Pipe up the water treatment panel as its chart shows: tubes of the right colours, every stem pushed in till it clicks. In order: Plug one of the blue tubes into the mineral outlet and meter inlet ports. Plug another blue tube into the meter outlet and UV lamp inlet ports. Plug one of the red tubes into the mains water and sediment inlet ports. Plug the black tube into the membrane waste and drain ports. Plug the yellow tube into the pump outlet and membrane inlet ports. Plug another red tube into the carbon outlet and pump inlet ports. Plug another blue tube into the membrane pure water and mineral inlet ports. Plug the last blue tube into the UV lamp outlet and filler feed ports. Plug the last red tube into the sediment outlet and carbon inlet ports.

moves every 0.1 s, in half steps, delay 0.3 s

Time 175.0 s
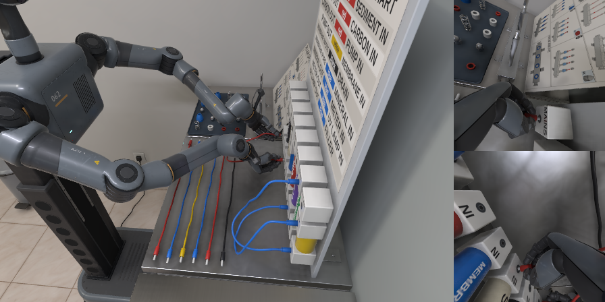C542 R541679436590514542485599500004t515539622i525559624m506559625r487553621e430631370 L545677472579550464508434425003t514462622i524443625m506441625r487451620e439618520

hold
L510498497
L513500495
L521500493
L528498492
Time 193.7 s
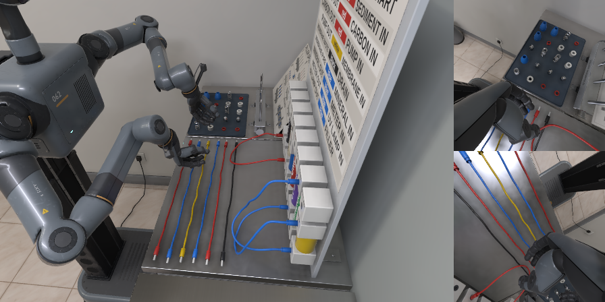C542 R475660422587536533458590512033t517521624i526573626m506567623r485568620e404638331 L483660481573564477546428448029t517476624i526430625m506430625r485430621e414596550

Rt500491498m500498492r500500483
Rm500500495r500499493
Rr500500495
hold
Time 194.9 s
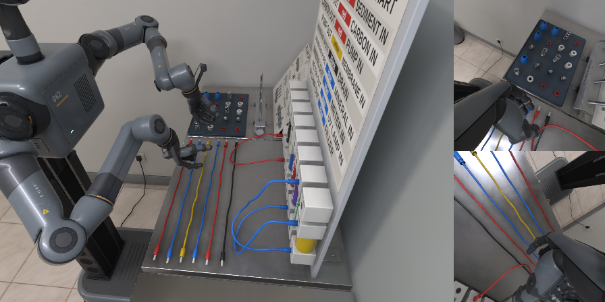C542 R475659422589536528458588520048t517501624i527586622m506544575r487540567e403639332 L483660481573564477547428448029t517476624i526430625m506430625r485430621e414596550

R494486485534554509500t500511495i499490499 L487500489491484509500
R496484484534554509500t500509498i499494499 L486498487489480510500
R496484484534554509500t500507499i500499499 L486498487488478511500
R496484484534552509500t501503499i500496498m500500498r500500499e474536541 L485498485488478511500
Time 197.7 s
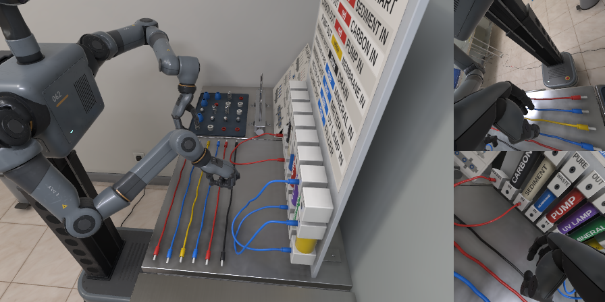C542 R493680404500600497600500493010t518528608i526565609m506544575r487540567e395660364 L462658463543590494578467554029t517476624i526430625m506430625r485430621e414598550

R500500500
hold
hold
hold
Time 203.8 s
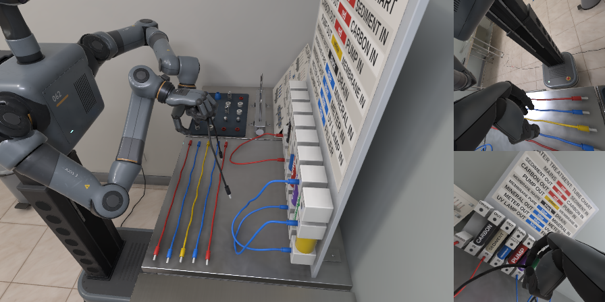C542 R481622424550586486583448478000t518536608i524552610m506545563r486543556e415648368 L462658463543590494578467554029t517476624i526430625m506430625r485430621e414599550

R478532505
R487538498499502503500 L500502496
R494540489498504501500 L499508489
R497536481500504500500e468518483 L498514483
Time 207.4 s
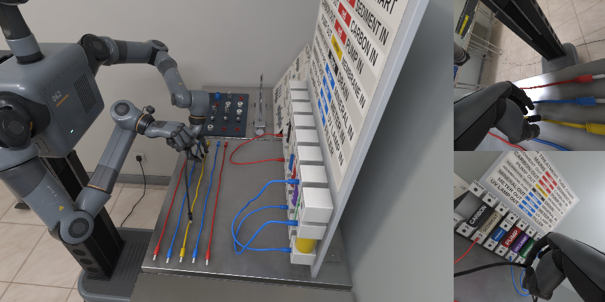C542 R467642412554582480577443471000t518537608i524552610m506545563r486543556e389661358 L469687454543590491577468555029t517476624i526430625m506430625r485430621e421618541

L500500500
hold
Lt500496500i500505500m500503500r500503500
Lt500491500i499510500m500509500r501508500
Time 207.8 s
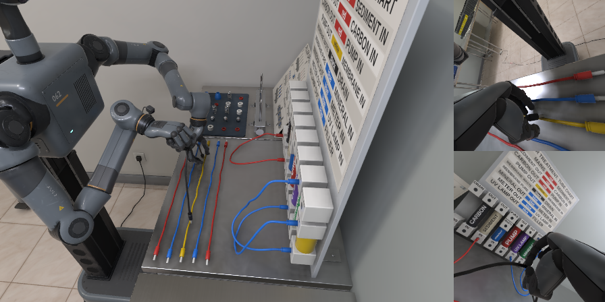C542 R467642412554582480577443471000t518537608i524552610m506545563r486543556e389661358 L470689454543590491577468555029t517476624i526430625m506430625r485430621e421619540

Lt500491500i499507500m500509500r501509500
Lt501491498i499506498m500503499r501508500
Lt500498500i500504500m500502500r500502500
Lt500497499i500503499m500501500r500505500
Lt501486495i499509497m500505498
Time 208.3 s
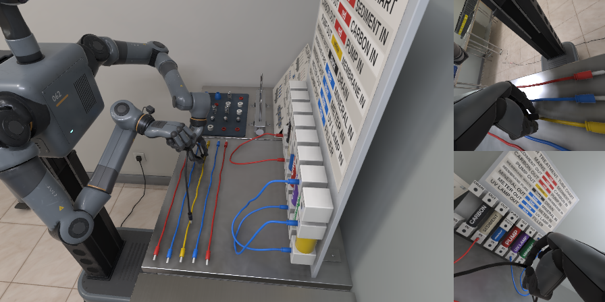C542 R467642412554582480577443471000t518537608i524552610m506545563r486543556e389661358 L470689454543590491577468555013t517468624i525438625m506438625r486438621e421619540

Lt503474489i499514494m500508497r500504500
Lt504472487i499517493m500508497
Li498520492r500501500
Lt506476489i498519492r500501500
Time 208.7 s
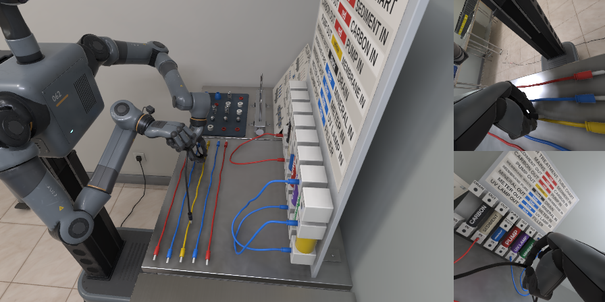C542 R467642412554582480577443471000t518537608i524552610m506545563r486543556e389661358 L470689454543590491577468555006t516463622i525440625m506442623r487444621e421619540

Lt506478490r500502500
Lt506479491i498519493
Lt507481493i499518494
Lt506488496i499514496m500502500
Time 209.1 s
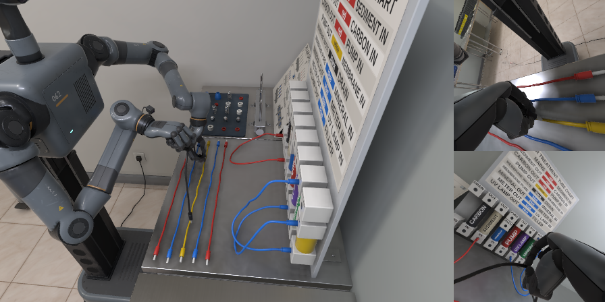C542 R467642412554582480577443471000t518537608i524552610m506545563r486543556e389661358 L470688454543590491577468555000t513458621i525439625m506444623r487445621e421619540

Lt505491497i499513496m500501500r500501500
Lt504492498i499512496
Lt503496499i499509497m500499500r500498500
Lt503504501i500502499m500494501r499492500
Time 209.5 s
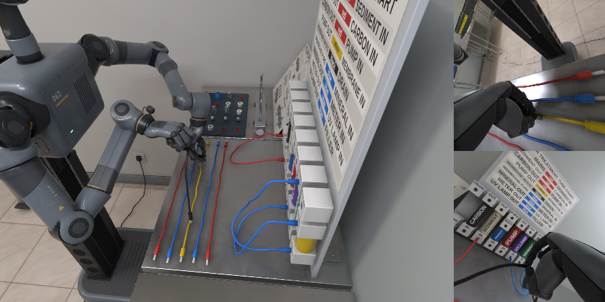C542 R467642412554582480577443471000t518537608i524552610m506545563r486543556e389661358 L470689454543590491577468555001t514459621i525438626m506445623r487446621e421619540

Lt502510501i500497499m500491501r499493499
Lt502510501i500496499m500491501r499492500
Lt501509501i500496500m500495501r499493500
Lt500504500m500498500
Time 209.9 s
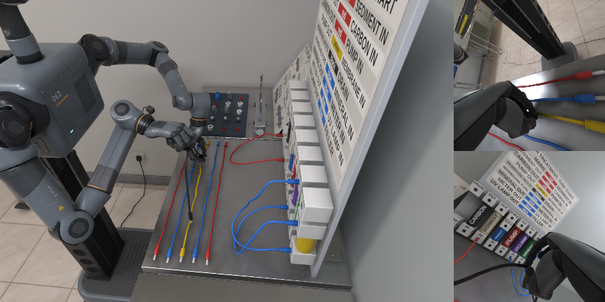C542 R467642412554582480577443471000t518537608i524552610m506545563r486543556e389661358 L470689454543590491577468555007t516464623i525438625m506441624r486442621e421619540

Lt500501500r500498500
hold
Lt500499500
hold
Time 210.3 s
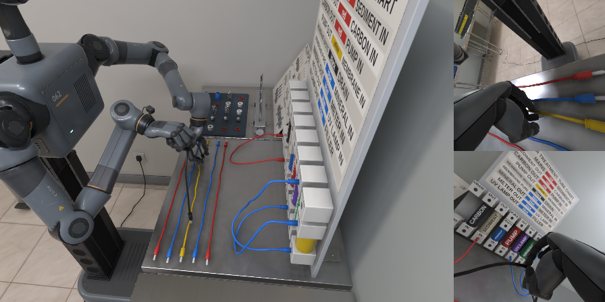C542 R467642412554582480577443471000t518537608i524552610m506545563r486543556e389661358 L470688454543590491577468555022t517473624i525434625m506434625r486434621e421619540

L498498501
L498496501
hold
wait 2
Lt500495500i499506500m500505500r500505500
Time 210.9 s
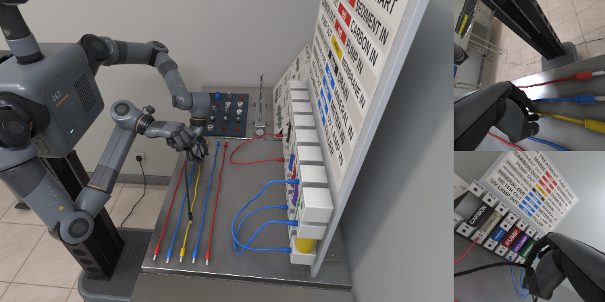C542 R467642412554582480577443471000t518537608i524552610m506545563r486543556e389661358 L470688454543590491577468555021t517472624i525434625m506434624r486434621e421619541

hold
Lt500495500i499506500m500505500r500505500
Lt500496500i500504500m500505500r500505500
L500500500499502503500t500497499i500503499m500501500r501506500
Lt501485495i499510496m500502498
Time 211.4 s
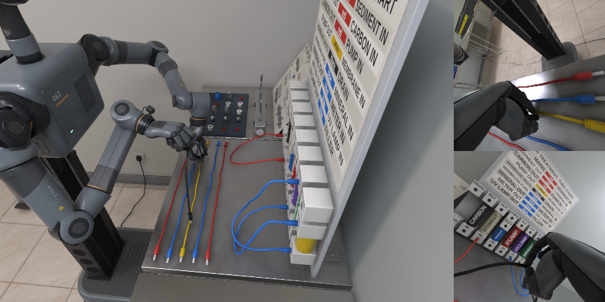C542 R467642412554582480577443471000t518537608i524552610m506545563r486543556e389661358 L470688455543590491577468555012t517468624i525439625m506439624r486439621e421619541

L500500500500500500500t503475490i499515494m500505497
Li499515494
Lt505477490i499517493m500507497r500502500
Lt505478491
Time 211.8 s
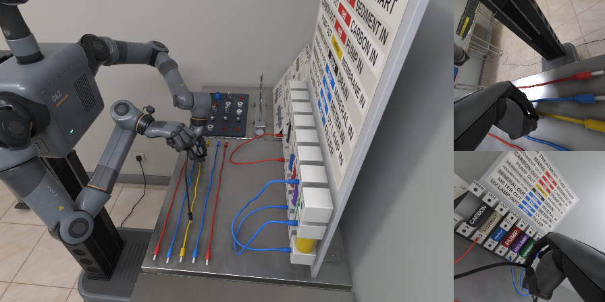C542 R467642412554582480577443471000t518537608i524552610m506545563r486543556e389661358 L470688455542590491578469554006t516464623i525441625m506441624r487445621e421619540

Lt505479492i499516494m500507498
Lt505481492m500506498
Lt505482493i499514495
Lt505484494i499512495m500505498
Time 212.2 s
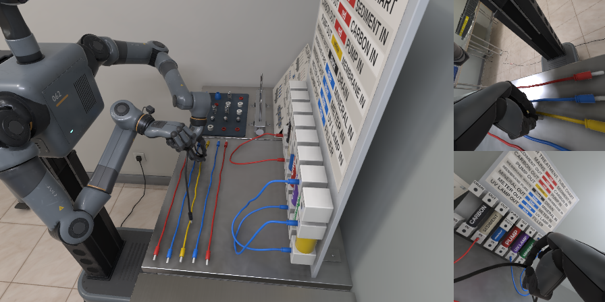C542 R467642412554582480577443471000t518537608i524552610m506545563r486543556e389661358 L470688455543590491578469554005t515463622i525442625m506442623r487447621e421619540

Lt505486495i499511496m500504498
L499496498t505484494i499513495
L499492498i499514495m500505498
L500480500t504488496i499511496m500503499
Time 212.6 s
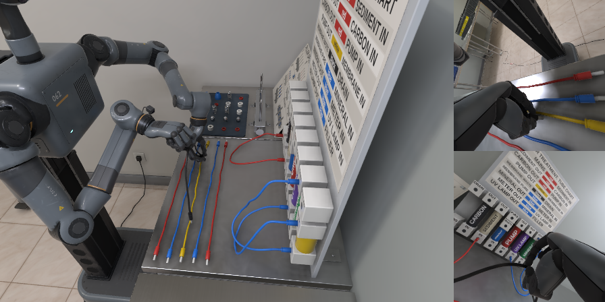C542 R467642412554582480577443471000t518537608i524552610m506545563r486543556e389661358 L470688455543590491578469554005t516463623i525441625m506442624r487447621e421619540

L500456500t504489497
L499430498500498500500
L500408496498494501500t503488496m500502499
L502396495496492505500t503487495
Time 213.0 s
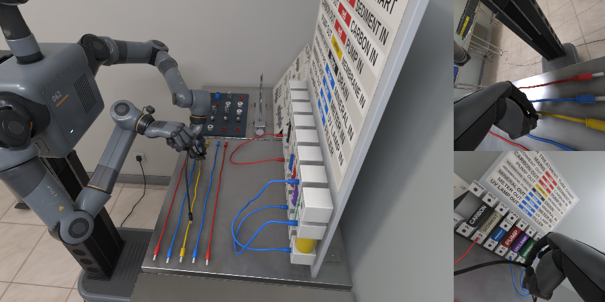C542 R467642412554582480577443471000t518537608i524552610m506545563r486543556e389661358 L470685455542590491578469554005t517464623i525441625m506442624r487447621e421618541

L502386495497490506500t503485495i499512496m500502499
R501502502 L501382493495488507500t503483494i499513495m500503499
R500506504 L503378492494486505500t503483494i499513495e507452505
R499508507i499487491 L503378492494486505500t503482493i499514494m500504498r500501500e510448502
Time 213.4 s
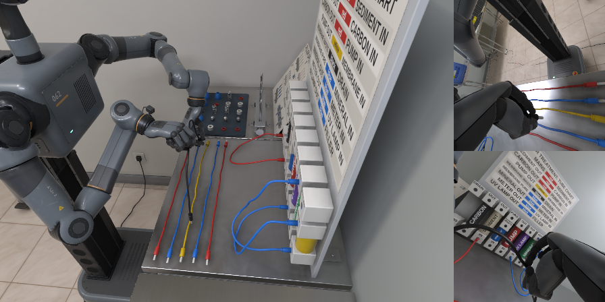C542 R467642412554582480577443471000t518537608i524552610m506545563r486543556e389661358 L470664454541591491576471559005t518464623i525442625m506443624r487447621e422610543

R500512509 L503378492494486505500
R500514513 L503378494495486507500
R502514517 L503378494495486507500t502481493i499513496
R503514519 L503384494494486505500
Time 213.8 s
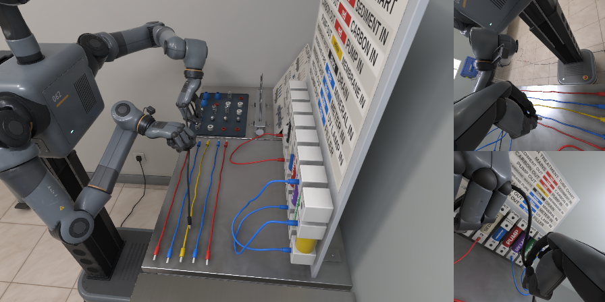C542 R467644413554582480577443471000t518537608i524552610m506545563r486543556e389661358 L470637452539592491570477567004t517463623i524442625m506443623r487447621e423600544

R502510517 L503394492494488505500
R500506513 L502416495496492505500
R500508504498500501500 L501450497496494502500i499514495m500506498r500504498e504480495
L502474499
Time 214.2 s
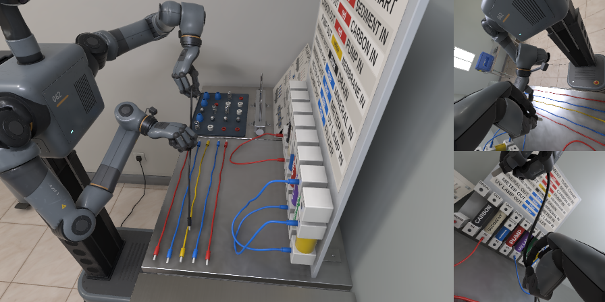C542 R467647417554582480577443471000t518537608i524552610m506545563r486543556e389662360 L470611451536593491564483575004t516463623i524442625m506442624r487447621e426592542

R500512496 L503484501
hold
hold
hold
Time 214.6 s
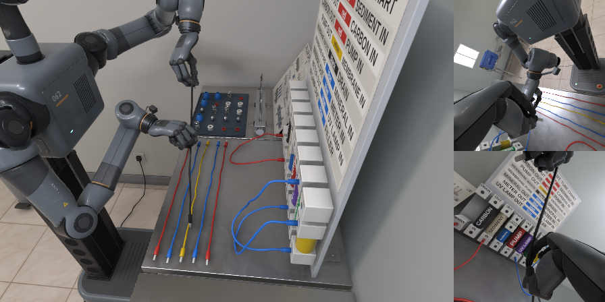C542 R467646418554582480576442471000t518537608i524553609m506545563r486543556e390662362 L470603451534594493562484577004t515462623i524443625m506441625r487444622e429588540

hold
Ri499489494
Rt501507501i499495503m500499506r500499502
Rt499491512i501517515m500499526r501494516
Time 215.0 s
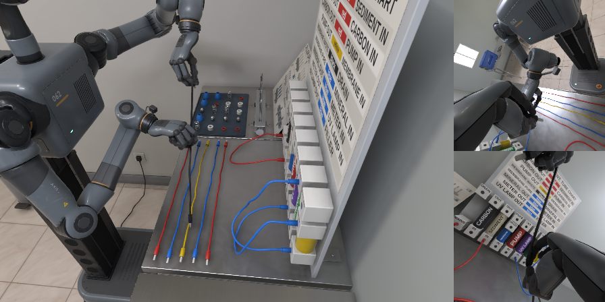C542 R467646418554582480576442471000t518537607i524553609m506545563r486543556e390662362 L470603451534594493562484577004t515462623i524443625m506441625r487444622e429588540

Rt499468516i503542516m500523553r500509550
Rt499453511i504544509m500558552r497547562
R500500500i503529499r495564544
Rt500479497i501513497m500533507r495554513
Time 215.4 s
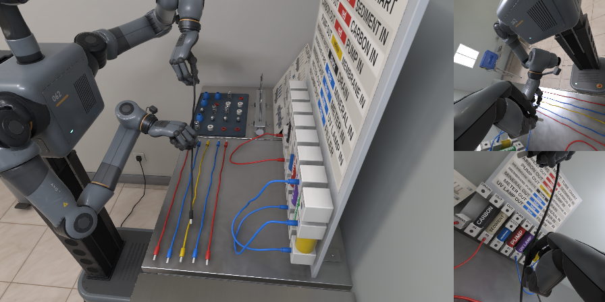C542 R467647418553582480577443471003t517533616i525563621m506542582r487537567e390662362 L470602451534594492562484577004t515462623i524443625m506441625r487448620e429588540

Rt500491498i501507498m500515500
Rm500509500r499511498
Ri500502499m500506499
hold
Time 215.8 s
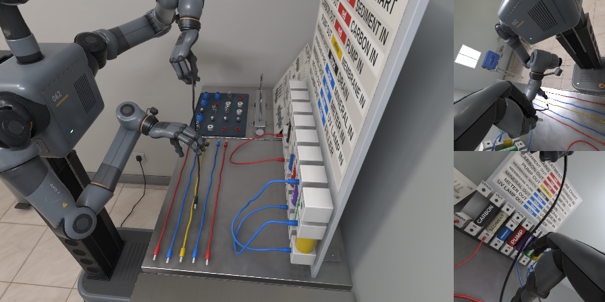C542 R468648418554582479577443471095t517490623i529603624m506599625r483601623e389662361 L470602451534593491562485577004t515463623i524443625m506441625r487450620e429588540

Rt500504501i500499500r500499500
R499500498t500510502i500495500m500494500r501494500
R500500496501500502500t500515502i499491500m500488500r501488500
R504502478500494513500i499490499m500488500r501489500
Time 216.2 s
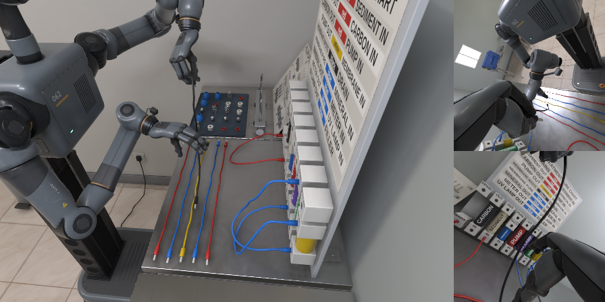C542 R467648418554582479577443471096t517487622i529603625m506607624r482607621e389662361 L470602451534593491561485577004t515463623i524443625m506441625r487450620e429588540

R508502455501488529500i499490499m500488500r501489500
R510504432503482541500i499488500m500488500r501489500e489494465
R512508415504476552500i499487500m500488500r501489500e494492463
R513508412504470555500t500502498i499487500m500488500r501489500e499490469
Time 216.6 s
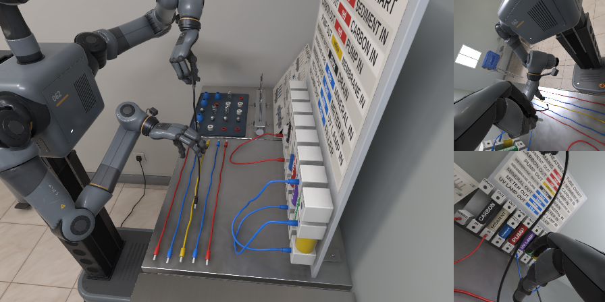C542 R468648415548586481582449474075t517501624i528591625m506595624r483595621e389662360 L470602451534593491561485577004t515463623i524443625m506441625r487450620e429588540

R512508419501466549500t500507499i499488500m500488500r501489500e507488474
R506510438496458536500t500510500i500495500m500489500r501488500e503488467 L501500502
R502514461490450521500t500511500i500496500m500495500r500494500 L502500504
R497516477486444507500t500511500m500496500r500495499
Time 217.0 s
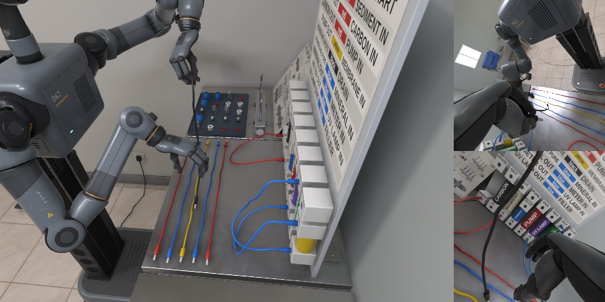C542 R470650397515598490598484491056t517505624i526575625m506579625r484580621e387660353 L470602451535593491561485577004t515463623i524443625m506441625r487450620e429588540

R493516483487440500500t500511500m500498500 L499498503497500499500
R494516485487438498500t500504499i500496499m500497499 L499498503
R495516487486436498500t500501500i500499500m500499500
R495518487486436498500t500503499 L501498502
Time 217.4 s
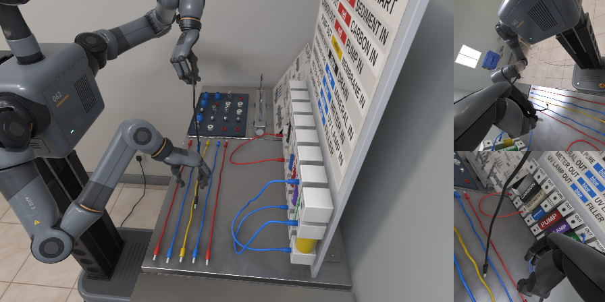C542 R470653389506599485595499530035t517518624i526570625m506570625r485571621e386657345 L471602451534593490562485577004t515463623i524443625m506441625r487450620e429588540

R497518486488438499500t501510499i500497500m500498500
R495518487488438499500t500502500i500501500m500501500 L501498502
R492518489486438498500m500501500 L502498504498500501500
R488518499486438498500e505480479
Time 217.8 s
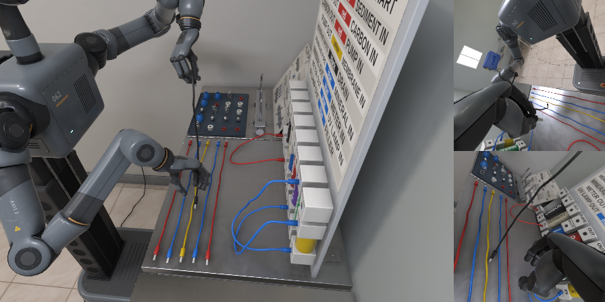C542 R469657385516597480570503571029t517523623i525568624m506569624r485570621e381653335 L471602452535593490561486578004t515463623i524443625m506441625r487450620e428588541

R483518515487436500500e513484486 L499498503
R480520531487436500500e520484490 L499498503499500498500
R476520540486436498500e524486494 L501500502
R474520545486438498500 L501500502
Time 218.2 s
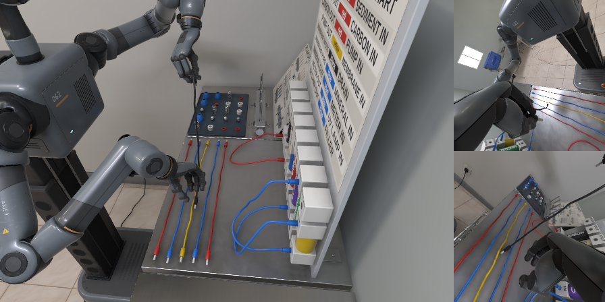C542 R467661384527594480529512595028t517525623i526569624m506569624r485570621e380647328 L471601452534593489561487578004t515463623i524443625m506441625r487450620e428588541

R472520546487438500500
R472520546487438500500 L501498502
R474520545488438499500
R477518542488444499500
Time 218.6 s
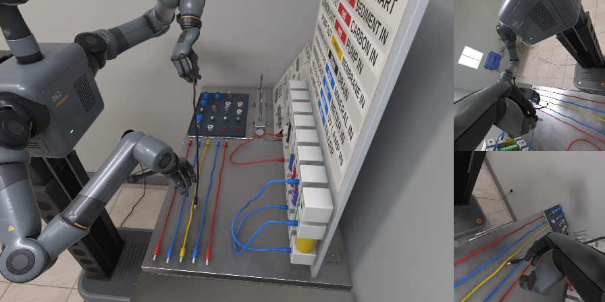C542 R462665393536592485482523596029t517524623i526569624m506569624r485570621e386644327 L471601452535593489561486578004t515463623i524443625m506441625r487450620e427588542

R479514533490454498500
R485508523494468501500
R492504511498484501500
R498502505500494500500
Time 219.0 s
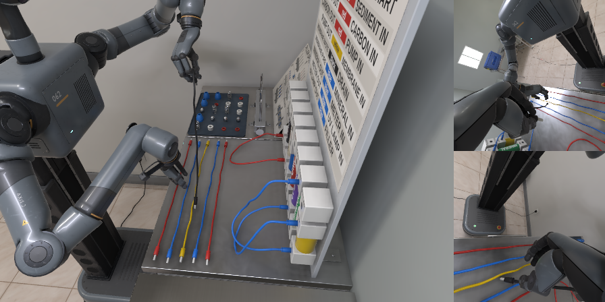C542 R457670403542591494443531576029t517524623i526569624m506569624r485570621e394641328 L471601453535593489561486578004t515463623i524443625m506441625r487450620e427588542

hold
hold
hold
hold
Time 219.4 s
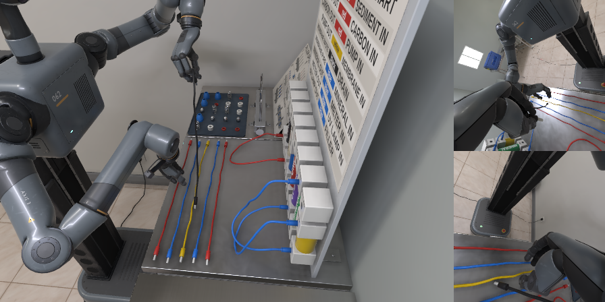C542 R455671406542591497435533568029t517524623i526569624m506569624r485570621e398641330 L471601453535593489561486578004t515463623i524443625m506441625r487450620e427588542

hold
hold
hold
hold
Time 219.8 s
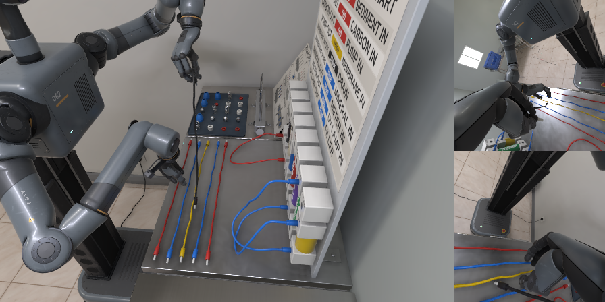C542 R455671406542591497435533568029t517524623i526569624m506569624r485570621e398641330 L471601453535593489561486578004t515463623i524443625m506441625r487450620e427588542

hold
hold
hold
hold
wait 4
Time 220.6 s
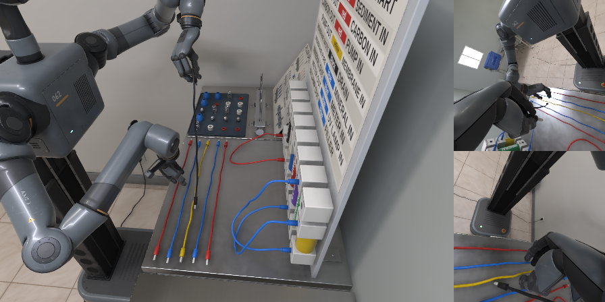C542 R455671406542591497435533568029t517524623i526569624m506569624r485570621e398641330 L471601453535593489561486578004t515463623i524443625m506441625r487450620e427588542

hold
hold
hold
hold
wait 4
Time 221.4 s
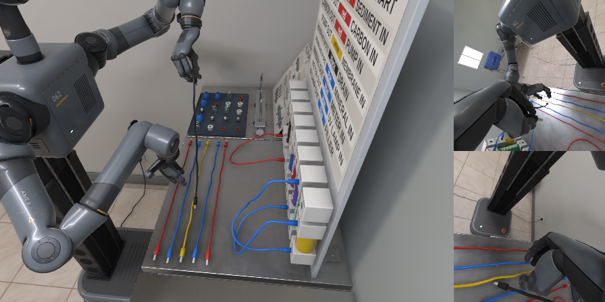C542 R455671406542591497435533568029t517524623i526569624m506569624r485570621e398641330 L471601453535593489561486578004t515463623i524443625m506441625r487450620e427588542

hold
hold
hold
hold
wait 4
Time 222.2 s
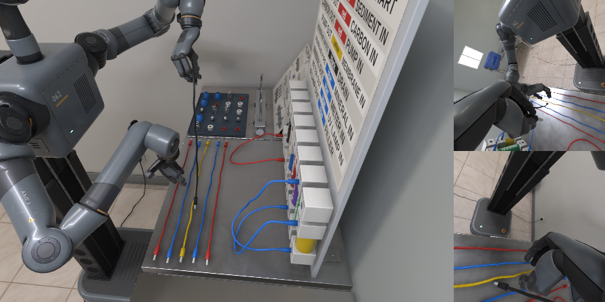C542 R455671406542591497435533568029t517524623i526569624m506569624r485570621e398641330 L471601453535593489561486578004t515463623i524443625m506441625r487450620e427588542

hold
hold
hold
hold
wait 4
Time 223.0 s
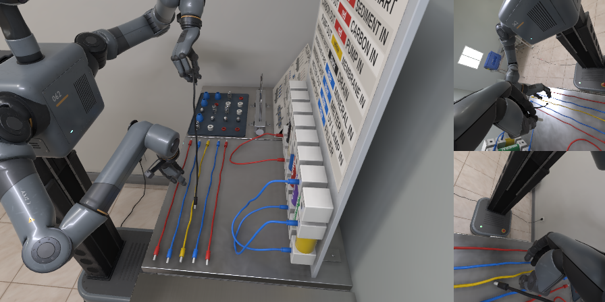C542 R455671406542591497435533568029t517524623i526569624m506569624r485570621e398641330 L471601453535593489561486578004t515463623i524443625m506441625r487450620e427588542

hold
hold
hold
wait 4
R504504495
